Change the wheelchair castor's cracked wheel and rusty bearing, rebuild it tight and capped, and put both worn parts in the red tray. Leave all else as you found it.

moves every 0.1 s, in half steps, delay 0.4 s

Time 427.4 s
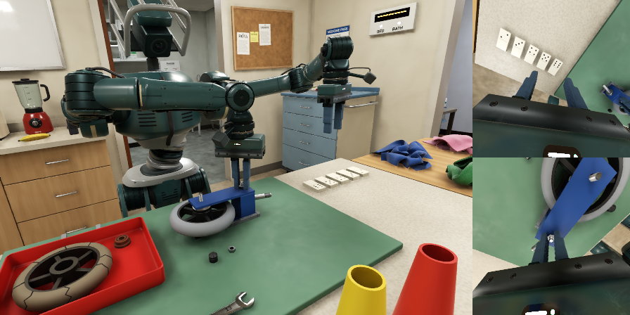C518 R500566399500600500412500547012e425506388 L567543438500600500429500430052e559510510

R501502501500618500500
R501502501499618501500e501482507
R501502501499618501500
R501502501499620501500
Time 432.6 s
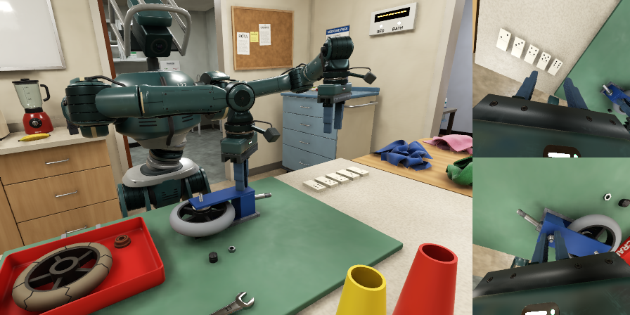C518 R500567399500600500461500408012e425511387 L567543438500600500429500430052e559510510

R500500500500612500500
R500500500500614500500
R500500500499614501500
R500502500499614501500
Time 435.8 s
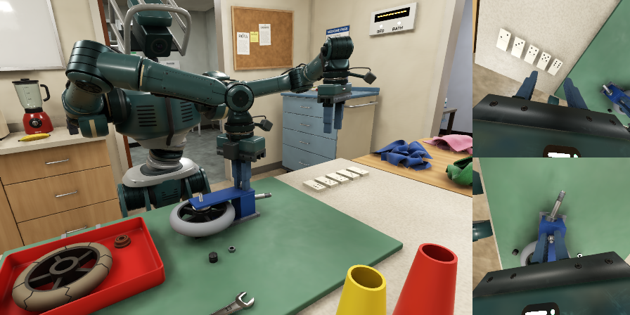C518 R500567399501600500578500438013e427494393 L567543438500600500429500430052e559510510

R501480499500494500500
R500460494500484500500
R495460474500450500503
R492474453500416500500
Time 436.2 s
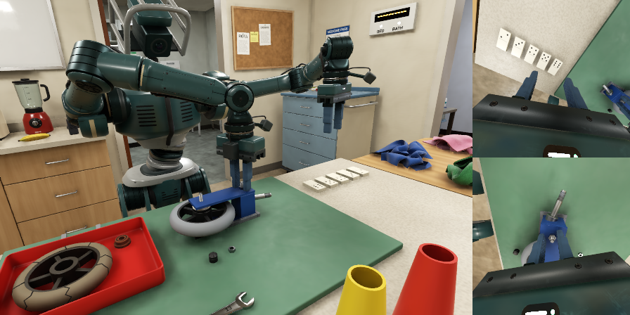C518 R499567400500600500578500437023e427494393 L567542438501600500429500430052e559510510

R488500440500398500500
R488520437501396499500
R486528436501394499500
R486530436500394500500
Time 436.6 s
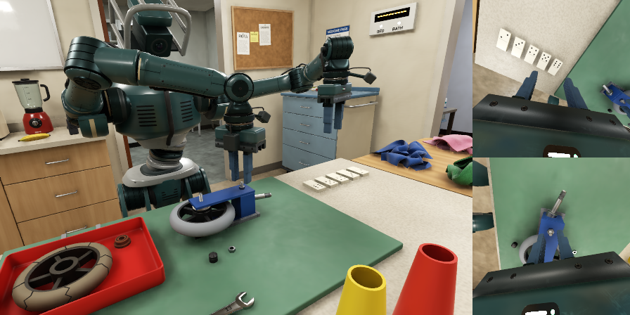C518 R499560396500600500591500459026e424493392 L567542438500600500429500430052e559510510

R486530436500394500500
R488530437500394500500
R488532437500394500500
R489536442500396500500
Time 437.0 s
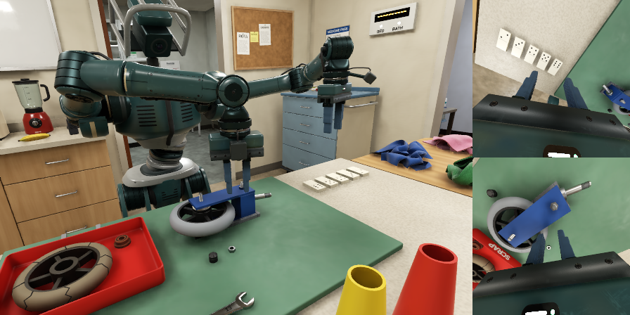C518 R496564383500600500594500533026e421501387 L567543438500600500429500430052e559510510

R491542456501402499500
R494544470501416499500
R498528486499450499500
hold
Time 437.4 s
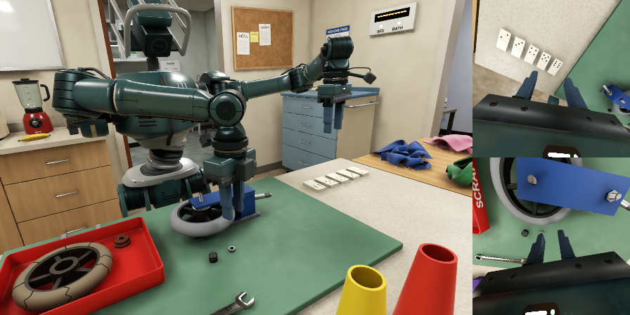C518 R494570369499600500545500589026e421509385 L567543438500600500429500430052e559510510

R500500500
R500500500500500500500
hold
R500504500
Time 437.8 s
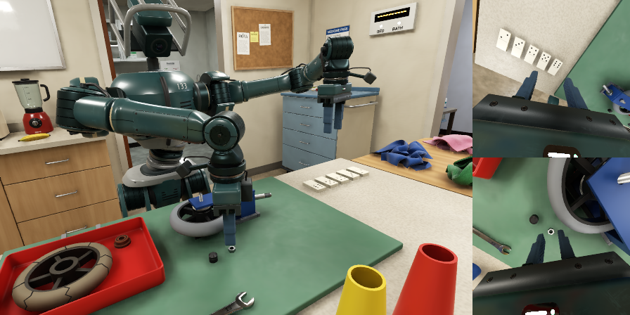C518 R493577364500600500498500600026e421514384 L567543437500600500429500430052e559510510

R500520500500502500500
R500536500
R500534500
R500520500
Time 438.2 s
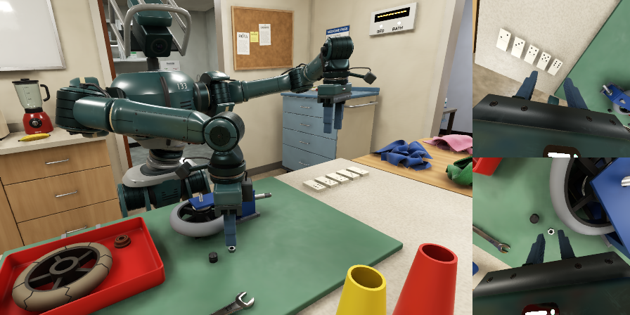C518 R493578364500600500498500600026e421514384 L567543438500600500429500430052e559510510

R500512500
R500508500
hold
R500504500500500500480
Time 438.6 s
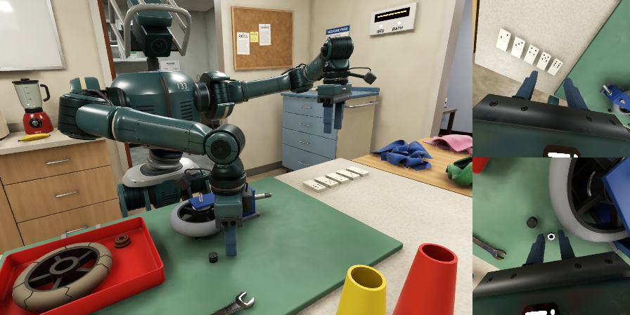C518 R493584364500600500498500600026e421517384 L567543438500600500429500430052e559510510

hold
hold
R500504503501500501500
hold
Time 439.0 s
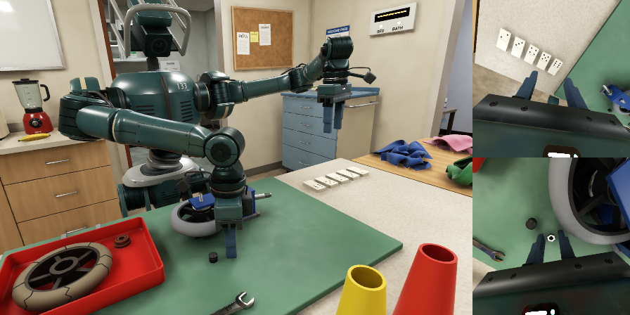C518 R493584364500600500499500600022e421517384 L567543438500600500429500430052e559510510

hold
hold
hold
R500480503500486500500e500482500
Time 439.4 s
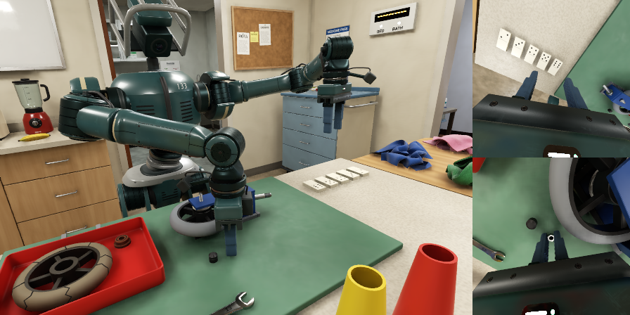C518 R493584364500600500499500600012e421517384 L567543438500600500429500430052e559510510

R500456503501468499500
R494438505501436499500
R488436514501408501500
R484438524500392500500
R478444529501390499500
R473448533503388500500
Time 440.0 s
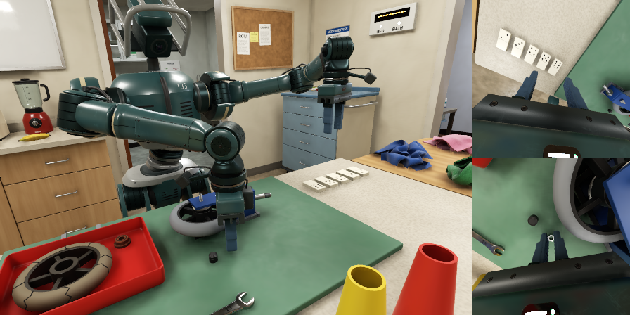C518 R493578364501600500482500598012e420513384 L567543438500600500429500430052e559510510

R472452537501390501500
R469456540500390500500
R468458541500390500500
R466460543503390500500e466480493
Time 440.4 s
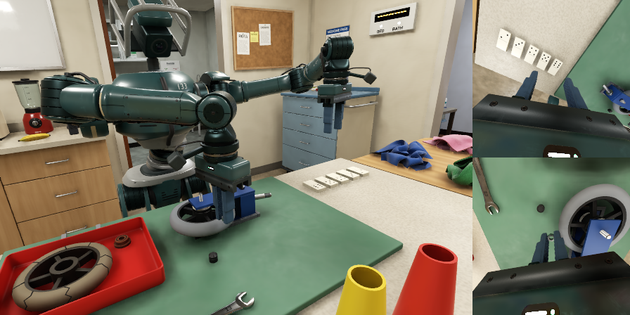C518 R489566369500600500418500558012e413507381 L567543438500600500429500430052e559510510

R467468544501392501500
R470486539500396500500
R475506532500410500500
R485512519501444501500
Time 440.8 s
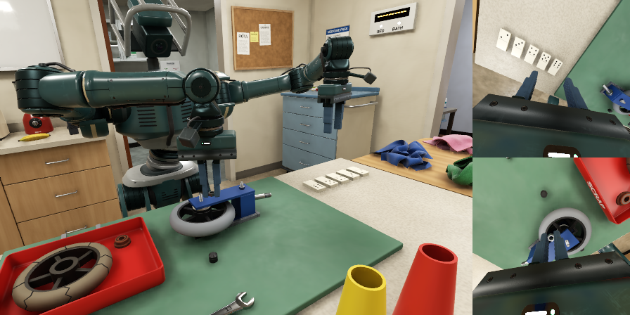C518 R481556379500600500404500471012e405503379 L567543438500600500429500430052e559510510

hold
hold
hold
R500524500
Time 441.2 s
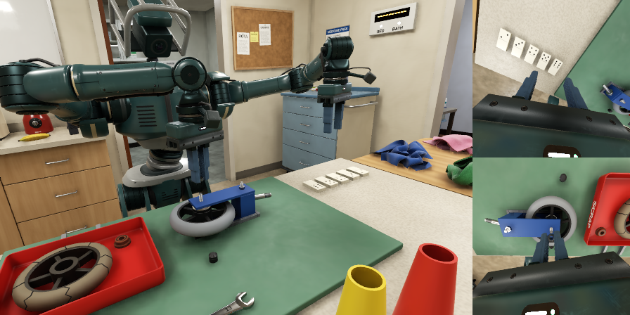C518 R476555385500600500437500422012e401503378 L567543438500600500429500430052e559510510

R501546501
R501544501
R501526499
R500518500
